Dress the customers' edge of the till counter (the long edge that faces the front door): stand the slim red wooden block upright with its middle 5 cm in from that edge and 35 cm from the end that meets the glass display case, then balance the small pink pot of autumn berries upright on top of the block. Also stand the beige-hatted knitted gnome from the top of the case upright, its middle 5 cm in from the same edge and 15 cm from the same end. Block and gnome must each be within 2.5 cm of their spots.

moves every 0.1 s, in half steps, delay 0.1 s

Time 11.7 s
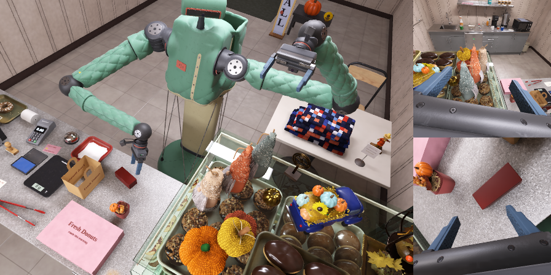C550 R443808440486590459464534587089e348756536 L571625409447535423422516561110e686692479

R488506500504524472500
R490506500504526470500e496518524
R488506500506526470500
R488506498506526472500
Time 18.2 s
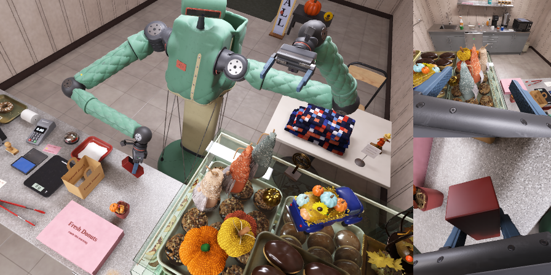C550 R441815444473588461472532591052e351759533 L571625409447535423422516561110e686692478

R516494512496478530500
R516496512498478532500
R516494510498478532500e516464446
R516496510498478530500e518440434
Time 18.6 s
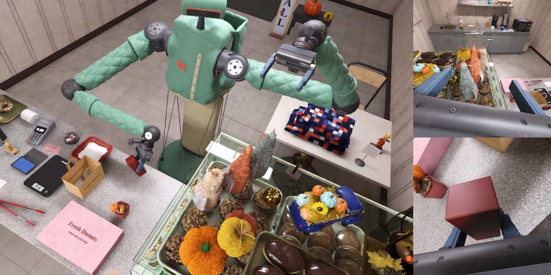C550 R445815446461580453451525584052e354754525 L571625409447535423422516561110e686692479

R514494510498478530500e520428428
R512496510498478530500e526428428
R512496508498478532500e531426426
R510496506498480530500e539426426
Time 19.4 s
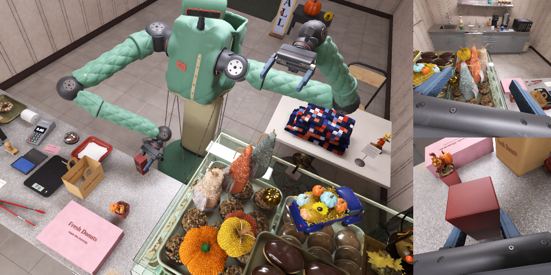C550 R450815448449559437423502564052e367727499 L571625409447536423422516561110e686692479

R512520510
R506516508
R502506506
R500498504
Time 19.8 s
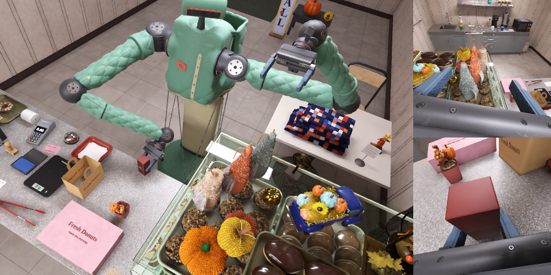C550 R452818449448557436422500563052e369729497 L571625409447536423422516561110e686692479

hold
R500498502
R500512502
R500524502
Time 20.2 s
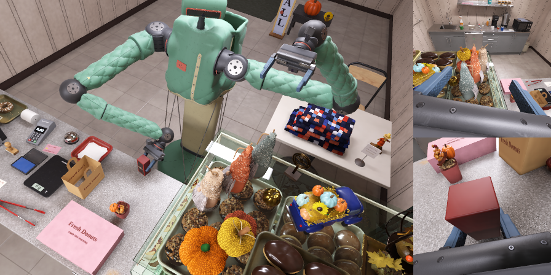C550 R452819449448557436422500563052e369730497 L571625409447535423422516561110e686692479

R500522504
R500512502
R500504502
hold
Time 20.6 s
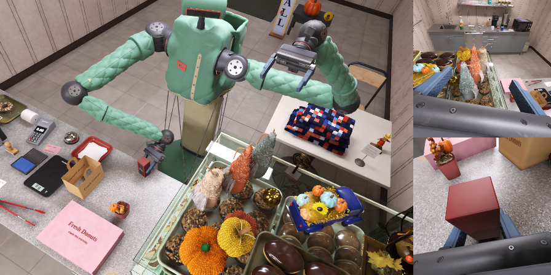C550 R452823449448557436422500563052e370733497 L571625409447536423422516561110e686692479

hold
R500498502500498500540
R498498502500498500540
R498498504500500500540
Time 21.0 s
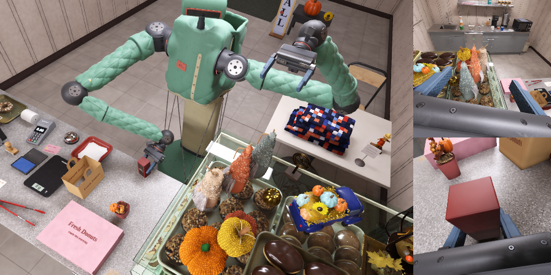C550 R452823449449557436422500562075e370733497 L571625409447535423422516561110e686692479

R500498504500500498525
R500498502
R498498502500500500500e504494494
hold
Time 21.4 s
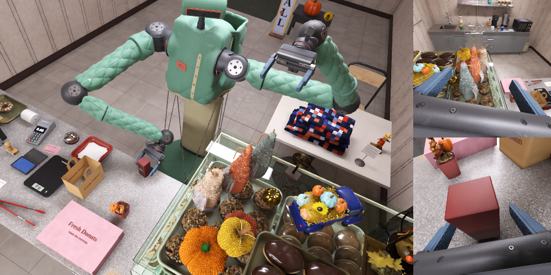C550 R452823450449558436422500562100e369732497 L571625409447535423422516561110e686692479

R500496502
R500492504
R504472508
R508448512
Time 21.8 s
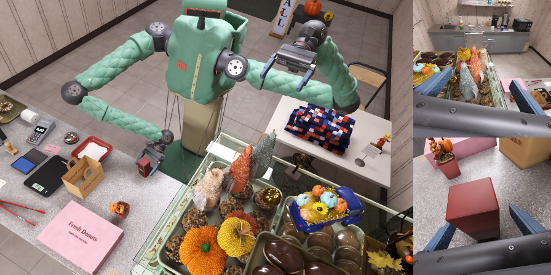C550 R452821450449558436422500562100e369731497 L571625409447536423422516561110e686692479

R510420512e506436480
R510404508e512404470
R500402480502494498500e502396486
R488410450504490498500e480404508
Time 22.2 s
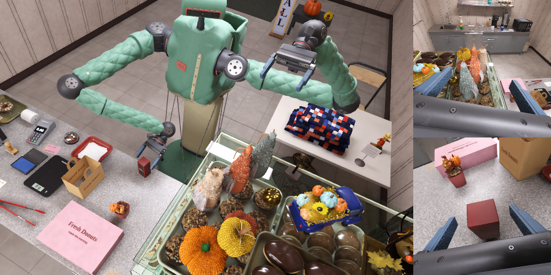C550 R454804450450558435421500561100e369715494 L571625409447535423422516561110e686692479

R473428424506488496500e470422522
R467442406506486496500e474430524
R465466398506486496500e482450518
R465482394506486496500e490470512
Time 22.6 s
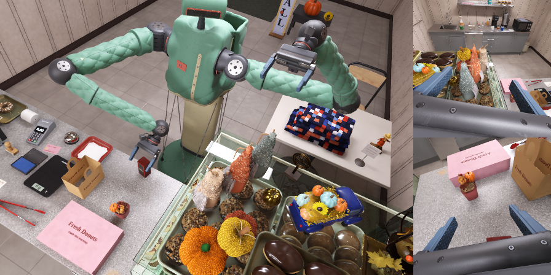C550 R448792431458562434415500553100e364700499 L571625409447536423422516561110e686691479

R465500396506484496500e484502516
R467512400506482496500e490516510
R473518414506484496500e500516500
R475516426504488496500e502508496
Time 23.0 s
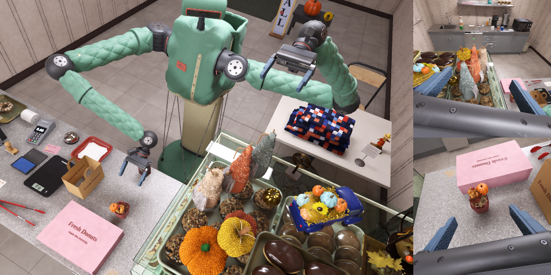C550 R442794410467566433410499544100e361699501 L571625409447536423422516561110e686692479

R480518444504490496500e510514490
R484512458502492498500e510510490
R492510480 Le500504498
hold
